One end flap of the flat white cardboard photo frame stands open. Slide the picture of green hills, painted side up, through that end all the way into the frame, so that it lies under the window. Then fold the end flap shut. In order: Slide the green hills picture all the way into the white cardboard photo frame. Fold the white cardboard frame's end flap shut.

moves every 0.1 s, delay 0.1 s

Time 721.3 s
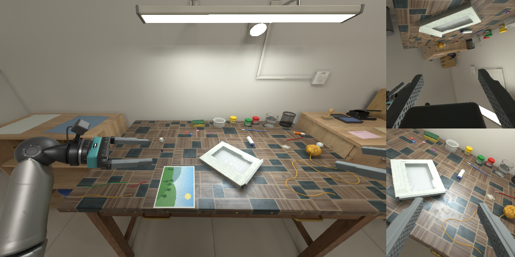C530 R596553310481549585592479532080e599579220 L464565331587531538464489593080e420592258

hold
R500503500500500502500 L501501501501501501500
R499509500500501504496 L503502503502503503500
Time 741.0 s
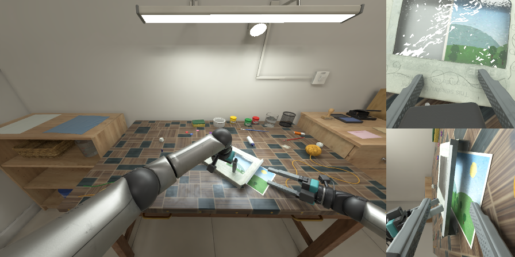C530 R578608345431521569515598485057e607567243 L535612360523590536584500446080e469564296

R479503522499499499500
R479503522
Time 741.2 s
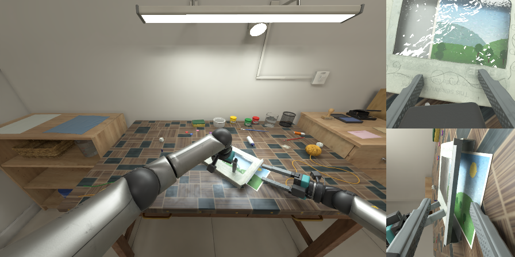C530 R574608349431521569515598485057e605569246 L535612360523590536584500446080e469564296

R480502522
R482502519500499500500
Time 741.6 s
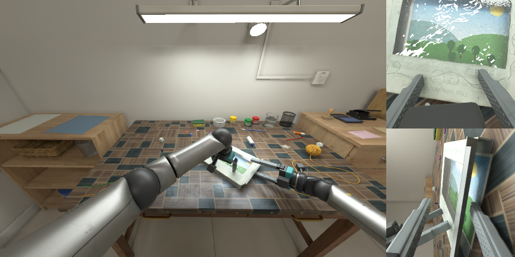C530 R566608358430521568515598486057e601572254 L535612360523590536584500446080e469564296

R491502509
R495502505
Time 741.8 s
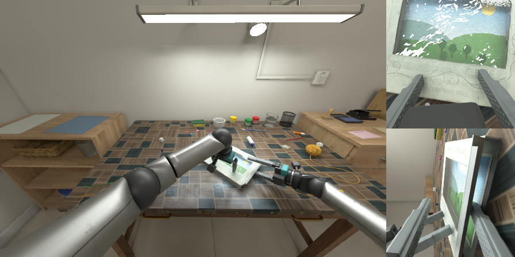C530 R564608360430521568516598485057e599572256 L535612360523590536584500446080e469564296

hold
hold
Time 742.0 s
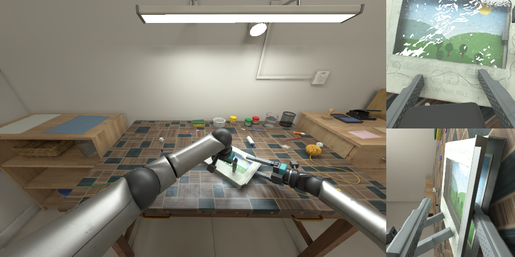C530 R563608361430521568515598485057e599573257 L535612360523590536584500446080e469564296

R499500499499501499500
R501498497499502500500
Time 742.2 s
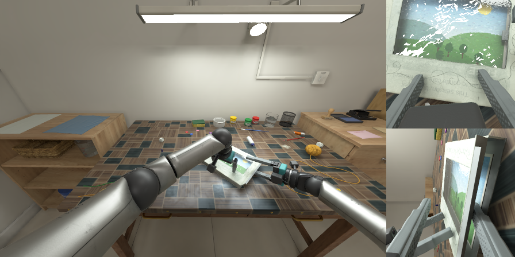C530 R563608361430522568516598485057e599573257 L535612360523590536584500446080e469564296

R510498489500502500500
R520497481500501500500
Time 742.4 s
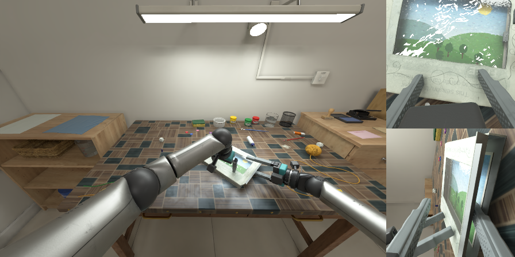C530 R563608360431522569515598484058e600572256 L535612360523590536584500446080e469564296

R522494476
R518490476
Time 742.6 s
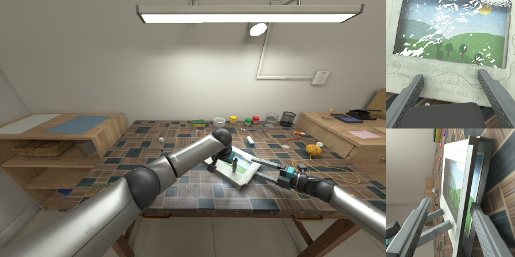C530 R568607355432522569516597484058e602571252 L535612360523590536584500446080e469564296

R509482483
R499476493
